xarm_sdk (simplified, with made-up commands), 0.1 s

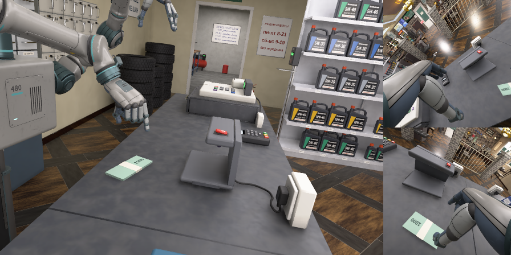R 467 15 157, -1 18 -98, 99 -15 -4, 51, tips 15 -1 122, 15 95 121, 6 36 87, -9 32 78, -18 32 70. L 432 251 436, 0 0 -100, -99 -12 0, 93, tips 15 10 122, 21 -103 119, 4 -105 123, -13 -106 119, -28 -102 98. Camera 769 -664 410, -18 93 -32, 97 23 12
right.set_servo_cartesian([466.6, 15.0, 156.7, -177.6, -10.3, 80.7])
right.set_gripper_position(468)
right.move_thumb(15.2, -0.7, 121.6)
right.move_index(15.2, 95.0, 121.0)
right.move_middle(6.3, 36.1, 86.6)
right.move_ring(-8.8, 31.5, 78.2)
right.move_little(-18.4, 31.7, 70.2)
left.set_servo_cartesian([431.9, 250.6, 435.9, 180.0, 0.0, -83.0])
left.set_gripper_position(850)
left.move_thumb(15.0, 9.7, 122.0)
left.move_index(21.3, -103.4, 119.1)
left.move_middle(4.0, -104.9, 122.9)
left.move_ring(-12.6, -105.6, 119.4)
left.move_little(-28.3, -101.5, 98.4)

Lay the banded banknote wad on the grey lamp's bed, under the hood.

right.set_servo_cartesian([461.2, 32.7, 106.8, -177.0, -12.3, 77.6])
right.set_gripper_position(470)
right.move_thumb(15.1, -1.0, 121.4)
right.move_index(15.3, 95.1, 120.5)
right.move_middle(6.5, 36.4, 87.2)
right.move_ring(-8.8, 31.4, 77.6)
right.move_little(-17.4, 32.0, 71.2)
left.set_servo_cartesian([431.8, 250.6, 435.9, 180.0, 0.0, -83.0])
